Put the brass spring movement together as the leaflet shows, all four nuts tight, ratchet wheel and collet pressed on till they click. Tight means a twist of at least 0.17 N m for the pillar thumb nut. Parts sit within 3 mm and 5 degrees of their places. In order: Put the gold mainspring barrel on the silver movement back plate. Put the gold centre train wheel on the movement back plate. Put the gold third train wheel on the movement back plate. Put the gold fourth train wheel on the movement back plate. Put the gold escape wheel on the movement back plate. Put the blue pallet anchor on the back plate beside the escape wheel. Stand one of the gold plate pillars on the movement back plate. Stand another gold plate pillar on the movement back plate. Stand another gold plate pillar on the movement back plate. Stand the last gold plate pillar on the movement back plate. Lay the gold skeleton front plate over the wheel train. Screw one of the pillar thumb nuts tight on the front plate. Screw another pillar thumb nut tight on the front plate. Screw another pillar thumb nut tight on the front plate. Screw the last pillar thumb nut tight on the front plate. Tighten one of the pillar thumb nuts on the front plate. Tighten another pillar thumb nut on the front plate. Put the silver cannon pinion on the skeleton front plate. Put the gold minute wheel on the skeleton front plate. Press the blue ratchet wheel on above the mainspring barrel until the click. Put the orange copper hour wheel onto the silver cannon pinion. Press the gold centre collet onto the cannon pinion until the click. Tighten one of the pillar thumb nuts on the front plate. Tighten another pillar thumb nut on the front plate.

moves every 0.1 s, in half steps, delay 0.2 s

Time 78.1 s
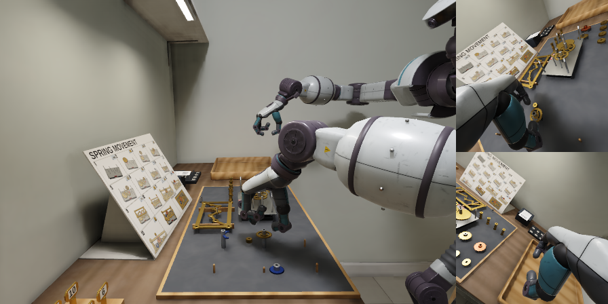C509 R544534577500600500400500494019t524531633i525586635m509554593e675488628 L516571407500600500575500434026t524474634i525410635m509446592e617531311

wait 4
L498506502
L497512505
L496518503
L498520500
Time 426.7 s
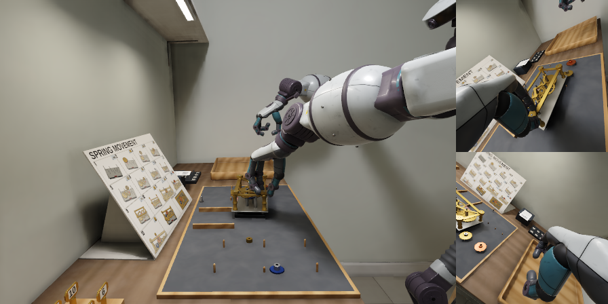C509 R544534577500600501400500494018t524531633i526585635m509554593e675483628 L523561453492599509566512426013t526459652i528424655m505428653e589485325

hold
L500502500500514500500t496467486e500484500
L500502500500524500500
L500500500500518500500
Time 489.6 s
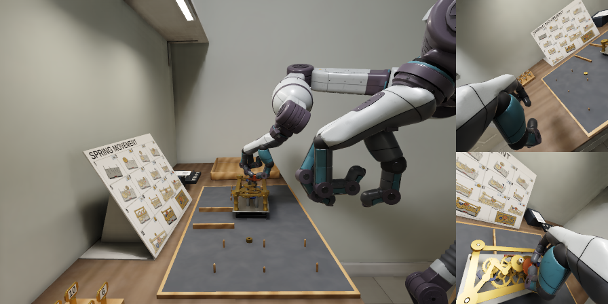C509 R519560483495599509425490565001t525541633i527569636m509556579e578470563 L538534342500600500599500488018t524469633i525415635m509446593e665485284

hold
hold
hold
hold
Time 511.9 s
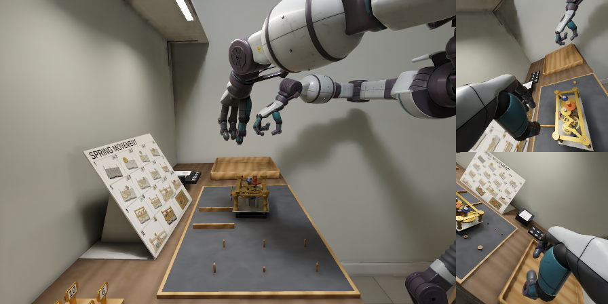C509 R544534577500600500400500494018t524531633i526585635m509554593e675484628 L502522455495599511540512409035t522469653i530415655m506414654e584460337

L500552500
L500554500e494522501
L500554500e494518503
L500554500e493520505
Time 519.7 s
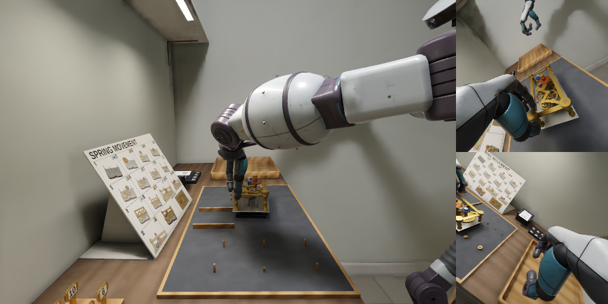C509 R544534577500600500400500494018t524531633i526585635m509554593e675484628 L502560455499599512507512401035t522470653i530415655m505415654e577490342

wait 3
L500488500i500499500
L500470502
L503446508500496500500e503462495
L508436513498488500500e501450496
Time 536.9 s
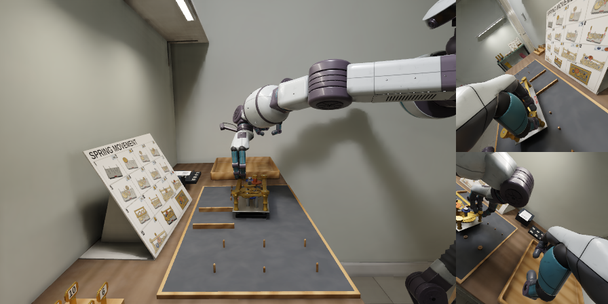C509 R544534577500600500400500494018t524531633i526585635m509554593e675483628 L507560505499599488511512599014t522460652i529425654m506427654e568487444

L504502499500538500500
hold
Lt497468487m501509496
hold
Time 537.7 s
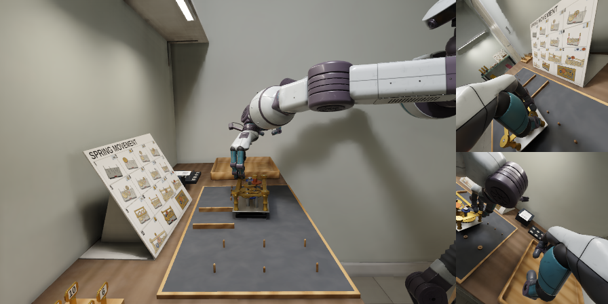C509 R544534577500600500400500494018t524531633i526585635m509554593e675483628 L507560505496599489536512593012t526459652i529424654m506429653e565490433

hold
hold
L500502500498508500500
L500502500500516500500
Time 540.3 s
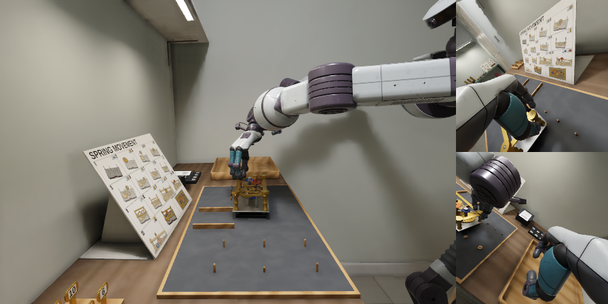C509 R544534577500600500400500494018t524531633i526585635m509554593e675483628 L508561505494599489550512586034t522469654i530415654m506416654e564490429

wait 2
L500488500t500503500i500497501m500496501
L500472500t500505500i500495500m501493501
L498452500m500494500
L500440500
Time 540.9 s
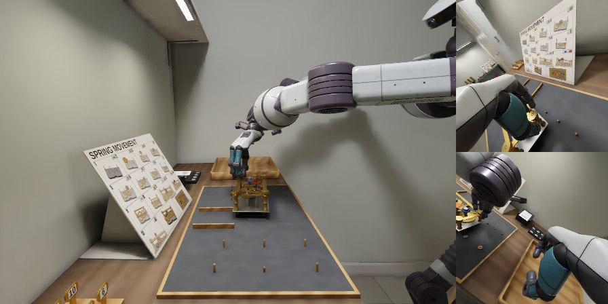C509 R544534577500600500400500494018t524531633i526585635m509554593e675483628 L507558505494599489550512586038t521472654i530412655m506413655e563489428

L502434498
L501438494500502500500e498460488
L499440492e499458490
L501440492500502498500e500458488
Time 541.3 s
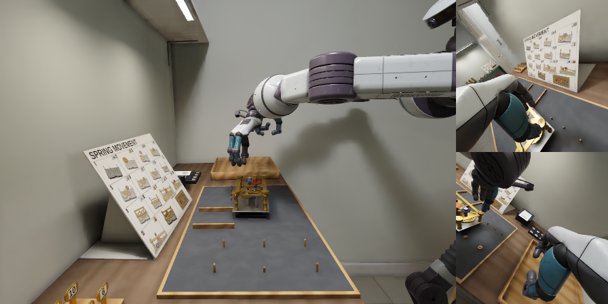C509 R544534577500600500400500494018t524531633i526585635m509554593e675483628 L508545504494599490550512586044t521474654i530410654m506410654e563482427

L505450477500508498500e497458466
L507458461502514498500e496448442
L509464450501514496500e501428437
L511464450501514496500e508414440
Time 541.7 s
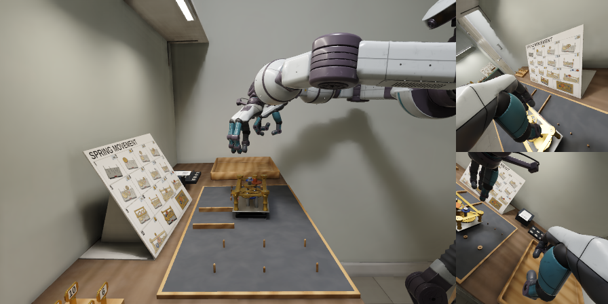C509 R544534577500600500400500494018t524531633i526585635m509554593e675484628 L509534499494599490555512582044t521474654i530410654m506410654e563472419

L513474446501516496500e513414436
L512486442501518496500e512434430
L513494438501520496500e509464418
L511492438501520496500e508480414
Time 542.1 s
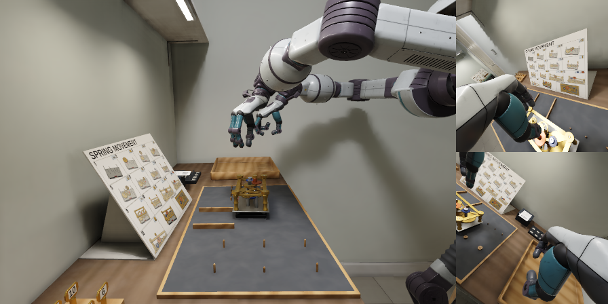C509 R545534577500600500400500494018t524531633i526585635m509554593e675483628 L511529488495599491565510575044t521474654i530410654m506410654e565455405

L511492436501518496500e510486414
L513496438501518496500e512490415
L514494440501520496500e514492415
L514494440501520496500e518494413
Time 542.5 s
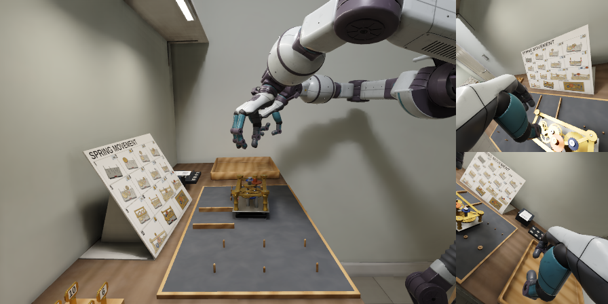C509 R544534577500600500400500494018t524531633i526585635m509554593e675484628 L514527474496600493576508565044t521474654i530410654m506410654e567451387

L511496438504518497500e522492414
L511498436504518497500
L513492438502520498500
L513494438501520496500
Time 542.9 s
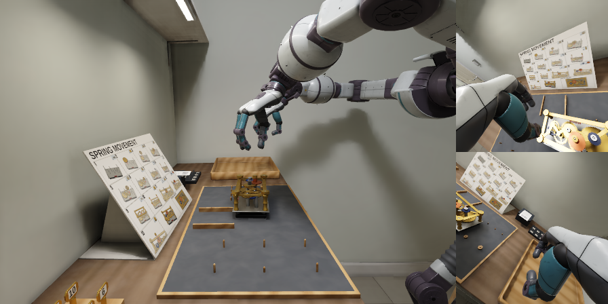C509 R544534577500600500400500494018t524531633i526585635m509554593e675484628 L516526462496600495584506554044t521474654i530410654m506410654e570450373

L513494438501520496500
L513496438502518498500e534520412
L513496438504518497500e538520414
L513496436504520497500e545516415
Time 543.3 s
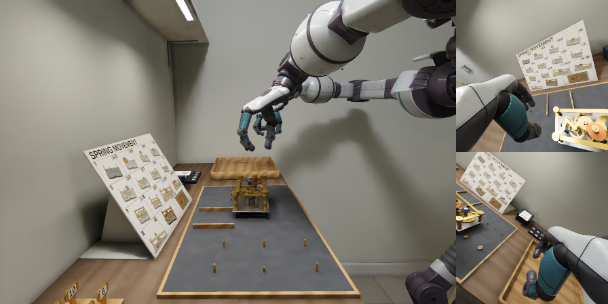C509 R544534577500600500400500494018t524531633i526585635m509554593e675483628 L519525449498600496591503541044t521474654i530410654m506410654e576451355

L515492421504526497500e561512403
L519494408504528497500e575518390
L515492423504522497500e566514412
L511496450502514498500e545514443
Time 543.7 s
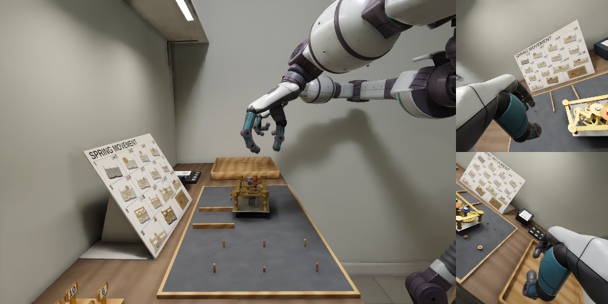C509 R544534577500600500400500494018t524531633i526585635m509554593e675483628 L523524431499600499598501522044t521474654i530410654m506410654e591456329

L503498481e520508473
L500502498500502500500e507504491
hold
hold
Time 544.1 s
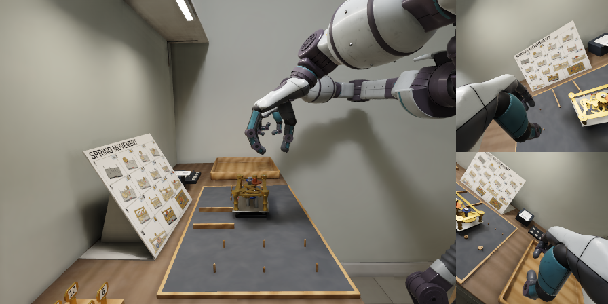C509 R544534577500600500400500494018t524531633i526585635m509554593e675483628 L524523424499600500599501515044t521474654i530410654m506410654e597457322

hold
hold
hold
hold
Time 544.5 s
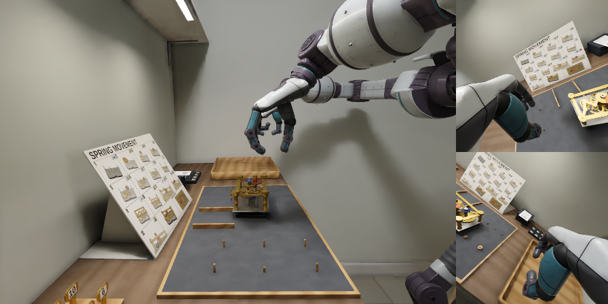C509 R544534577500600500400500494018t524531633i526585635m509554593e675483628 L525523424499600500599501515044t521474654i530410654m506410654e597457322

hold
hold
hold
hold
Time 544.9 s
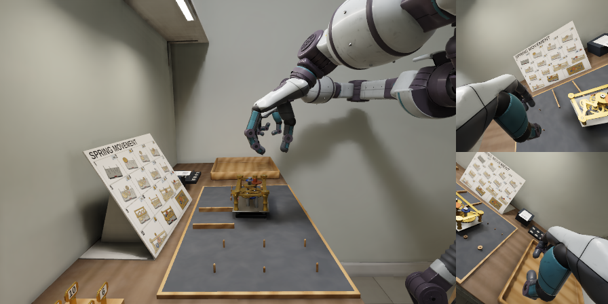C509 R544534577500600500400500494018t524531633i526585635m509554593e675483628 L524523424499600500599501515044t521474654i530410654m506410654e597457322

hold
hold
hold
hold
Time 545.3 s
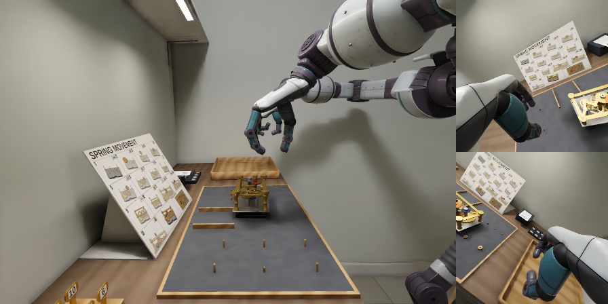C509 R544534577500600500400500494018t524531633i526585635m509554593e675483628 L524523424499600500599501515044t521474654i530410654m506410654e597457322

hold
hold
hold
hold
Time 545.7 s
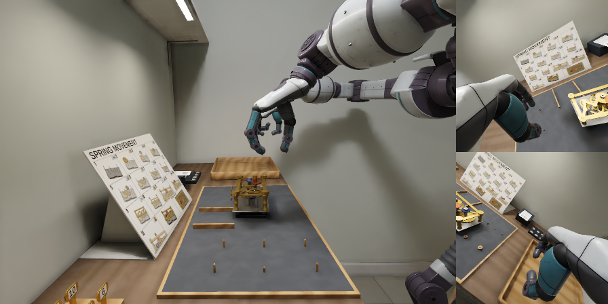C509 R544534577500600500400500494018t524531633i526585635m509554593e675483628 L524523424499600500599501515044t521474654i530410654m506410654e597457322

done
